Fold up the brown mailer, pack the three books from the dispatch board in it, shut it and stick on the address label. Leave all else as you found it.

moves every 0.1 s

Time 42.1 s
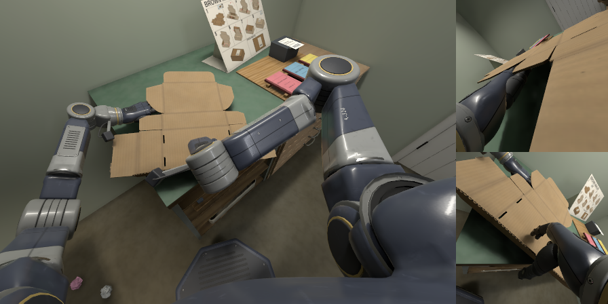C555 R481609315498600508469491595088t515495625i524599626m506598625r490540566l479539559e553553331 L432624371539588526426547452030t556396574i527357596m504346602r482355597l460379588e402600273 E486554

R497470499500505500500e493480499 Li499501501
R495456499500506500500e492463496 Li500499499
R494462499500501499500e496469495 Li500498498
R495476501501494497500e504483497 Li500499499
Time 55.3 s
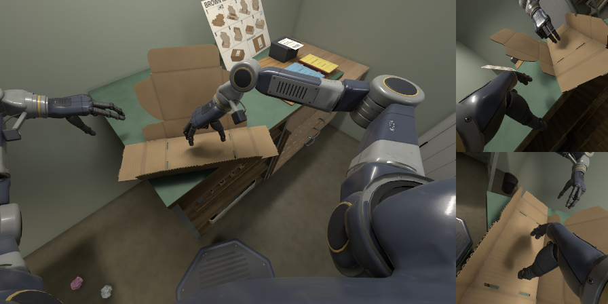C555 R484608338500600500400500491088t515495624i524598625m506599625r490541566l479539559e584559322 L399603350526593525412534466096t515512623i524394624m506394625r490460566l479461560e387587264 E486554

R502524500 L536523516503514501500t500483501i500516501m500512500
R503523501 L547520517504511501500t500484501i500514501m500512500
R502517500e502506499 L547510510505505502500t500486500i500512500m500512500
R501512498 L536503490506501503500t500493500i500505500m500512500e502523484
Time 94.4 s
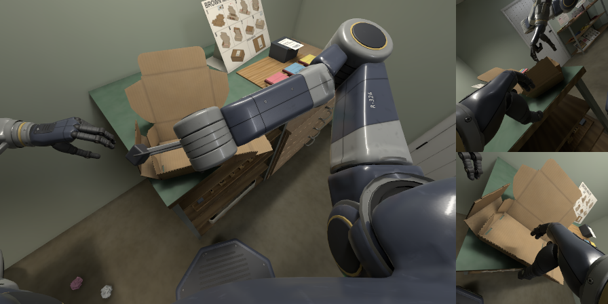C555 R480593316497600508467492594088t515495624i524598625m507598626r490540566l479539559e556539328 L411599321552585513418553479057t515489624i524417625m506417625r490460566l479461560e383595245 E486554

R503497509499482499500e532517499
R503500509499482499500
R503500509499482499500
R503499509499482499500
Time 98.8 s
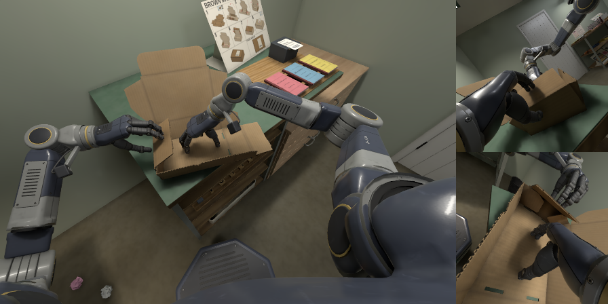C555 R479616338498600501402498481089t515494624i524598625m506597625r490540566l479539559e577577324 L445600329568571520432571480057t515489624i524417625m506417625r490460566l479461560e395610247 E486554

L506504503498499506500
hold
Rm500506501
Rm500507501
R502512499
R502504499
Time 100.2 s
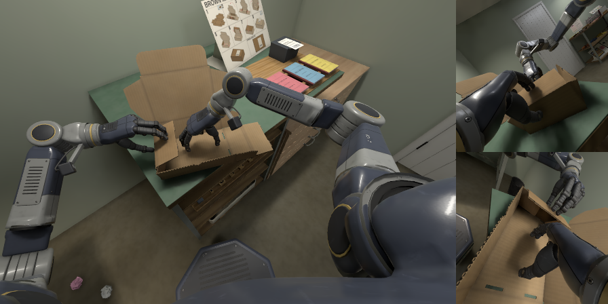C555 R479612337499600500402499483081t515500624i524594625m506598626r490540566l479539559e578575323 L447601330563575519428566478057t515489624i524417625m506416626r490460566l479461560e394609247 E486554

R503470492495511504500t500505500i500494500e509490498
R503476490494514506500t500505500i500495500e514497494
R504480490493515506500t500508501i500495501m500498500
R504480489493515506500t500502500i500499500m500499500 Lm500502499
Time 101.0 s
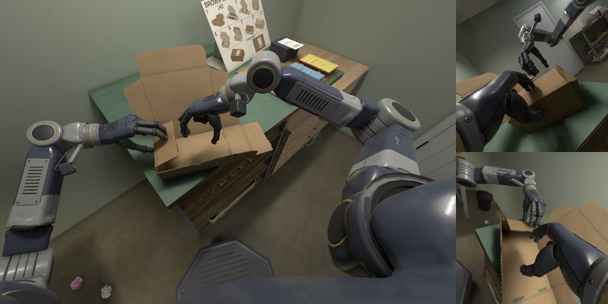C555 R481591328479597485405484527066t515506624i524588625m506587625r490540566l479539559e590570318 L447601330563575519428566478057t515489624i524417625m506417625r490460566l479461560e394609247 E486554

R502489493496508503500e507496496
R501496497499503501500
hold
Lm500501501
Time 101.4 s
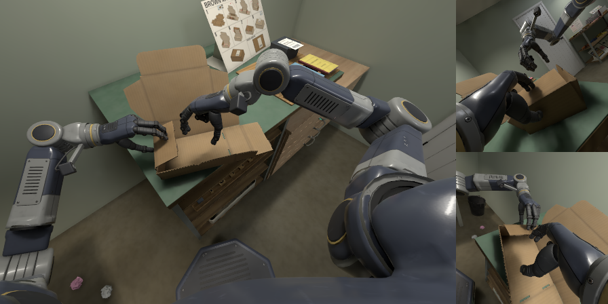C555 R482588327475595484408482535067t515506624i524588625m506588625r490540566l479539559e592569316 L447601330563575519428566478057t515489624i524417625m506417625r490460566l479461560e394609247 E486554

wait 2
R500500499
hold
R500500499
R500500499 Lm501502500
hold
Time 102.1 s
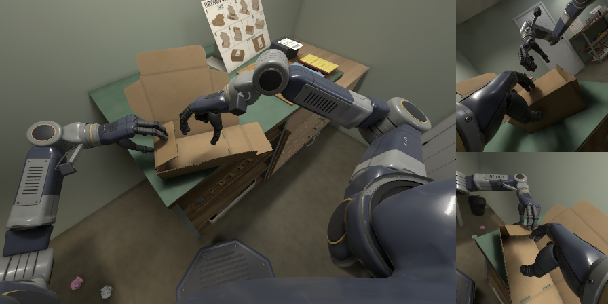C555 R481589327475596484408482535067t515506624i524588625m506588625r490540566l479539559e592569316 L447601330563575519428566478057t515489624i524417625m506417626r490460566l479461560e394609247 E486554

hold
R495501493500505506500
R490502486500510513500
R489502482500512515500
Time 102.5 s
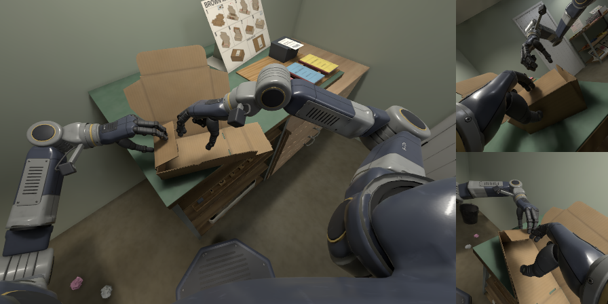C555 R479589324465593486413474542067t515506624i524588625m506588625r490540566l479539559e594573314 L447601330563575519428566478057t515489624i524417625m507417626r490460566l479461560e394609247 E486554

R489502482500512515500 Lm499502499
R488502483500511515500
R487502483499511515500
R487502482499511515500
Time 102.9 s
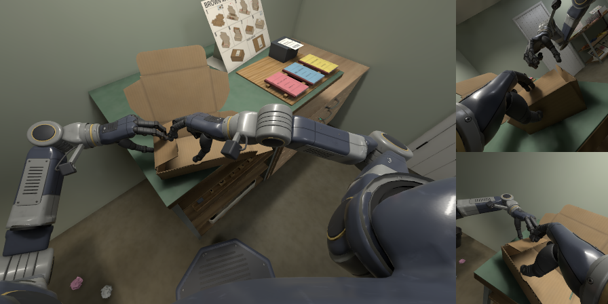C555 R472590316441581494432455558067t515506624i524588625m506588625r490540566l479539559e594587309 L447601330563575519428566478057t515489624i524417625m506417625r490460566l479461560e394609247 E486554

R487502482500511516500
R488503483500512515500 L502500499
R489505484500512514500 Lm500501501
R492515489501508510500 L502500499
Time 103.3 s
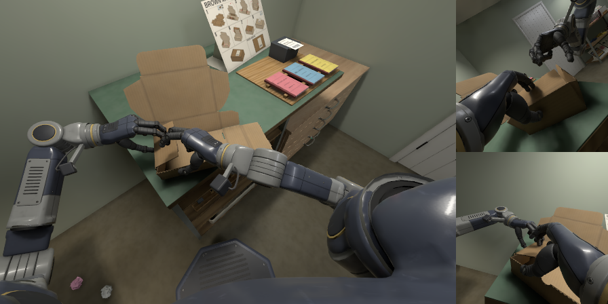C555 R466591310426567503452444567067t515506624i524588625m506588625r490540566l479539559e584614292 L447601330563575519428566478056t515489624i524417625m506418625r490460566l479461560e394609247 E486554

R496525494501504505500
R499525497500502502500
R500519499
R500510499
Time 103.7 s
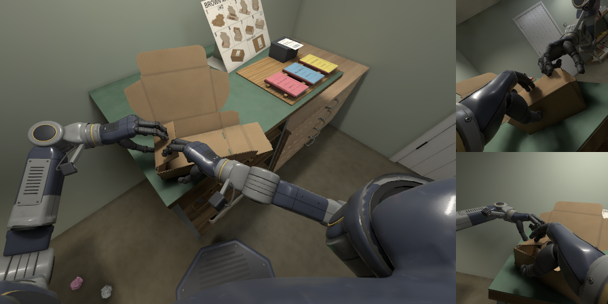C555 R465601309423563507458441569067t515506624i524588625m506588625r490540566l479539559e584621278 L447601330563575519428566478056t515489624i524417625m506418625r490460566l479461560e394609247 E486554

Lm500499500
Rm500499500
hold
L499498499499500501500t500504500i500496500m500496500
L491489495495499506500t500508500i500492500m500490500
L481479491490497510500m500492500
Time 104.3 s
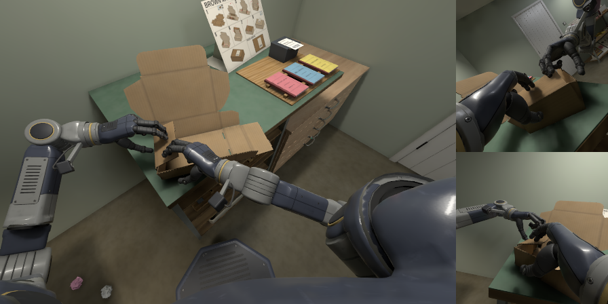C555 R465601308423563507457441569067t515506624i524588625m507589625r490540566l479539559e585621277 L445600329560578516426562476064t515492625i524413625m506413625r490460566l479461560e392607248 E486554

Rm499498500 L477479490487495510500m500496500
L479485491486494507500e481475498
L481493493485492502500e487483494
L482499494485491498500e493492492
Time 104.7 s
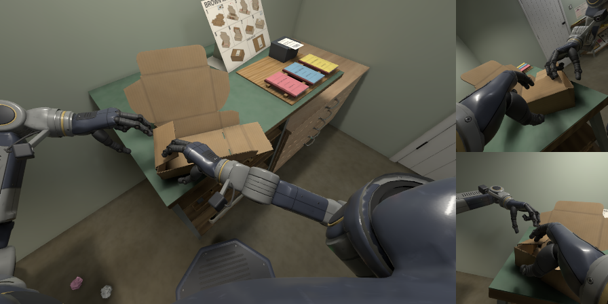C555 R465601308423563507457441568067t515506624i524588625m506589625r490540566l479539559e585621278 L435594325551586504423547457072t515497625i524409625m506409625r490460566l479461560e385597246 E486554

L483501494485491496500e495495491
Rm500497500 L483502494485490497500
L482502494484490497500
L483502494484490497500
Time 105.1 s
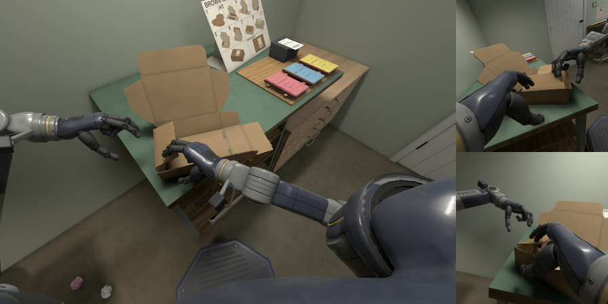C555 R465601308423563507457441568067t515506624i524588625m507588625r490540566l479539559e585621278 L428595322556582492434539436072t515497625i524409625m506409625r490460566l479461560e382595242 E486554

L484503495485490497500
L485504496486490496500
L487506498486490494500
Rm499497499 L490508501487490493500e499500493
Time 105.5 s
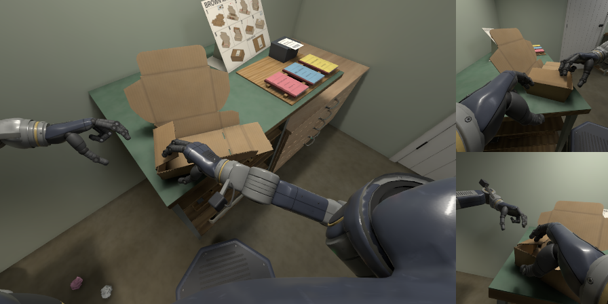C555 R465601308423563507457441568067t515506624i524588625m507588625r490540566l479539559e585621278 L421596320562577484446528421072t515497625i524409625m506409625r490460566l479461560e382594239 E486554

L494510504489489492500
L496511506490488491500
Rm499497500 L498512507490488491500
L498513507490488491500
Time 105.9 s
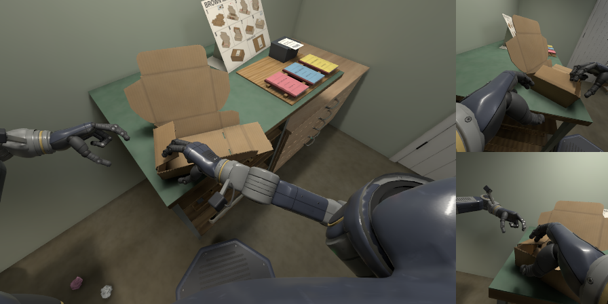C555 R465601308423563507457441568067t515506624i524588625m506588625r490540566l479539559e585621278 L419601323576563484466518408072t515497625i524409625m506409625r490460566l479461560e383597236 E486554

Rm499496500 L498514507490488490500
L499513509490488490500
L501512516491488491500
L504511524492489492500e504504508
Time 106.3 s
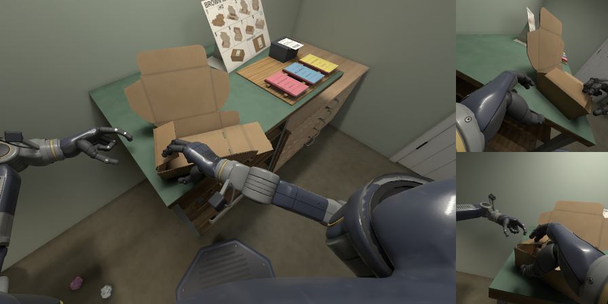C555 R465601308423563507457441568067t515506624i524588625m506588625r490540566l479539559e585621278 L419606328587549490485507401072t515497625i524409625m506409625r490460566l479461560e386602234 E486554

Rm500496500 L512508532493490493500e503501516
L522505536495491495500e504502520
L536503529498495497500e506504518
L543500519
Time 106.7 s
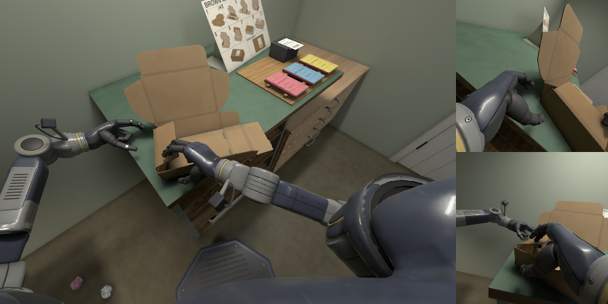C555 R465601308423563507457441568066t515506624i524588625m506587625r490540566l479539559e585621277 L428609343591540497497500400072t515497625i524409625m506409625r490460566l479461560e388603242 E486554

L530499509
L512499502
Rm499497500 L502499499500499500500
Rm499497501
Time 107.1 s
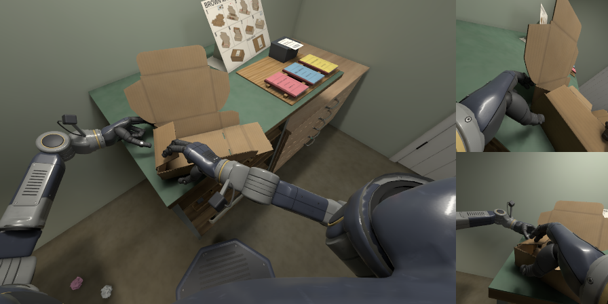C555 R465601308423563507457441568066t515506624i524588625m506587625r490540566l479539559e585621277 L436609345591541497497500400072t515497625i524409625m506409625r490460566l479461560e389604244 E486554

L500499499
R501501500 L501499499
R500501504499501500500m500497500 L503499495
R498502508498502499500 L505499491
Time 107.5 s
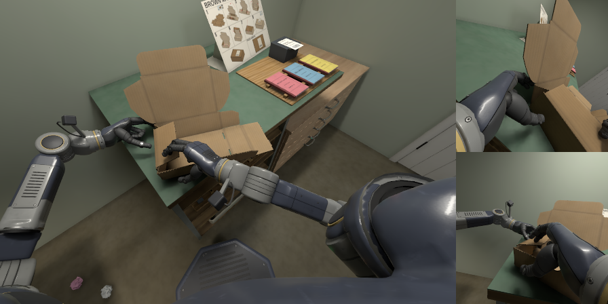C555 R464601310423563507458441569066t515506624i524588625m507586626r490540566l479539559e584621278 L436609344591540498498500400072t515497625i524409625m506409625r490460566l479461560e389605243 E486554

R497503510498502499500 L506499490
R498503511498503498500m499499499 L507500490
R498503511498503498500 L507500489
R498502511498503499500 L507499489
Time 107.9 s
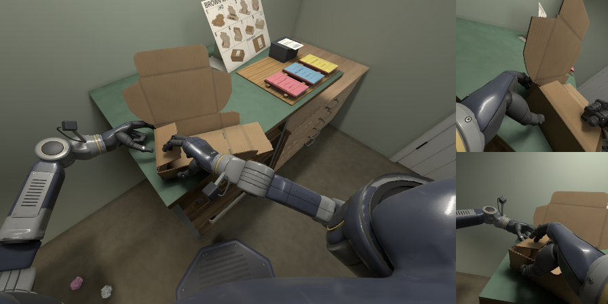C555 R463602314424565508459444572066t515506624i524588625m507587625r490540566l479539559e581622279 L439609340591540498498500400073t515497625i524408625m506409625r490460566l479461560e390607239 E486554

R498503511498503499500m498499500 L507499489e499501492
R498503510498503499500m498499500 L507500490i500502501
R499501506 Li500503501
R500500502 L502499497
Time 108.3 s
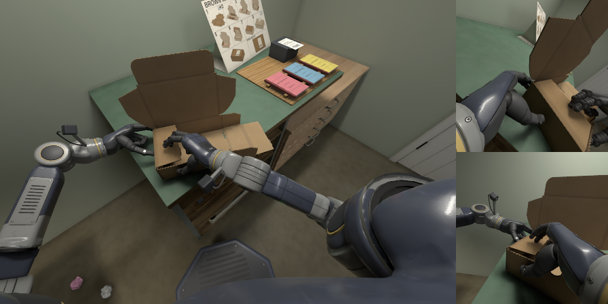C555 R462602317425566508461446574067t516505624i524588625m505586625r490540566l479539559e578623281 L440609337591540498498500400074t515497624i524408626m506409625r490460566l479461560e390607236 E486554

Rm500500501 Li500504500
Rm500501501
Rt499502500
Rt498502500
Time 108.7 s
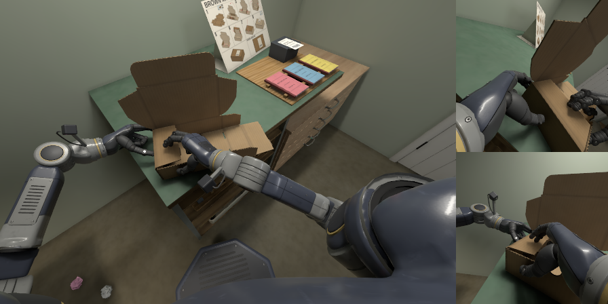C555 R462602317425566508461446574067t516505624i524588625m506587626r490540566l479539559e578623281 L441609337591540498498500400073t515497624i524409625m506409625r490460566l479461560e390607235 E486554

R500500500499500499500 L501500499
R500501501495501497500e495497512 L502500500
R499503502490502495500t498503500m500500499 L504500500
R499503503488502494500m501500499 L505500500
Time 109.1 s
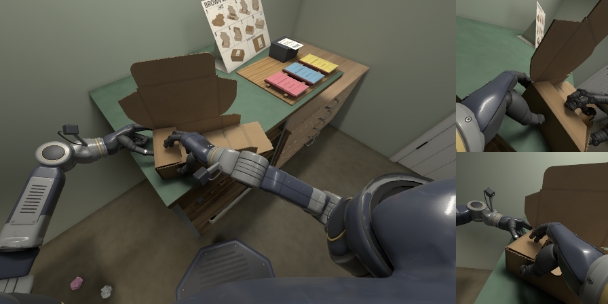C555 R462603318428569504460454579067t515505624i524588625m506587625r490540566l479539559e576622285 L441609337591540498498500400073t515497624i524410625m506409625r490460566l479461560e390607236 E486554

R499503502488502494500 L505499500
R499503502488502494500m500501500 L504499500
R499503502488501494500 L504499500
R498503502488500494500
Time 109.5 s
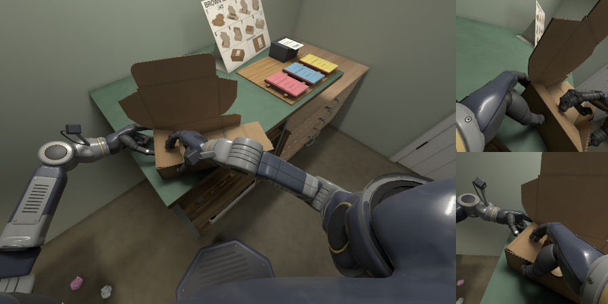C555 R462605319436576490458476587067t514506624i524588625m507588625r490540566l479539559e571619295 L443609337591540498498500400073t514497624i524410625m506409625r490460566l479461560e391608236 E486554

R497504502488500494500m500501501
R496504501488499494500
R496504500488498494500t501502500e493485521 Lt501500500
R496505500488497494500e494485520
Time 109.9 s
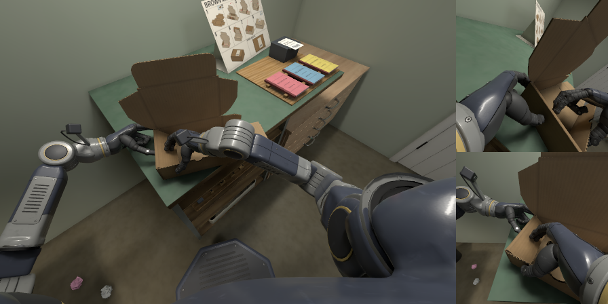C555 R460606319443578475455496589067t514506624i524588625m507589626r490540566l479539559e567613304 L443609337591540498498500400073t514497624i524410625m506409625r490460566l479461560e391608236 E486554

R496506500488496494500m499499500e493486517
R495507499489494493500
R495508498490492494500t501502501i499499501m500499500
R498508495492491495500t501502501 Lt502499500i500501500
